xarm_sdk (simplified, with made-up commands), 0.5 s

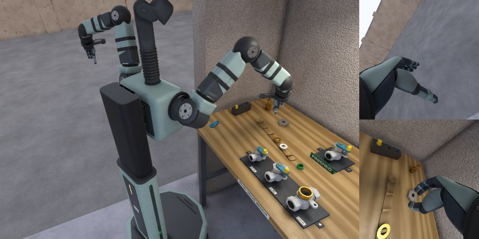R 544 -316 141, 1 -1 -100, 90 43 0, 28, tips 12 19 104, 20 60 105, 5 60 105, -8 34 55. L 75 630 319, 0 3 -100, -31 -95 -2, 81, tips 13 10 103, 18 -89 104, 3 -89 105, -11 -90 102. Base. Camera -436 -739 810, 52 63 -58, 74 -67 -7
right.set_servo_cartesian([543.6, -316.2, 141.3, 179.7, 1.0, 115.7])
right.set_gripper_position(293)
right.move_thumb(12.2, 19.3, 104.2)
right.move_index(20.4, 59.7, 105.0)
right.move_middle(5.3, 59.5, 105.2)
right.move_ring(-8.3, 33.7, 55.2)
left.set_servo_cartesian([74.7, 629.6, 318.9, -178.6, 0.4, -18.1])
left.set_gripper_position(850)
left.move_thumb(12.6, 10.3, 103.3)
left.move_index(17.7, -89.0, 104.3)
left.move_middle(3.4, -89.5, 105.3)
left.move_ring(-10.6, -90.1, 102.1)
base.move(0.0, 0.0, 0.0)

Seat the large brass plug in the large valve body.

right.set_servo_cartesian([654.4, -235.7, 129.4, 179.7, 1.2, 99.0])
right.move_thumb(12.3, 19.1, 104.2)
right.move_index(20.3, 59.8, 105.0)
right.move_middle(5.2, 59.6, 105.1)
right.move_ring(-8.3, 33.9, 54.8)
left.set_servo_cartesian([74.6, 630.0, 318.6, -178.5, 0.4, -18.1])
base.move(0.0, -0.2, 0.0)
